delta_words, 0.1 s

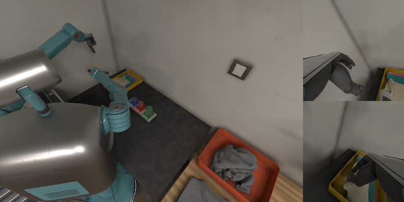R -370 816 931, -20 95 22, 63 -5 77, 0, tips 16 39 123, 16 55 124, 7 45 63. L -396 510 920, 21 96 20, 20 15 -97, 67, tips 15 -6 124, 22 -88 125, 4 -88 125. Base. Camera 903, 1 76 65, 100 -1 0

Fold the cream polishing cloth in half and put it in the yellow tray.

R left 8 up 7 near 7 tipnear 1 ccw 2 tipright 1t500507498i501494498m500500500 L right 0t500500500i500500500m500500500 B500500500
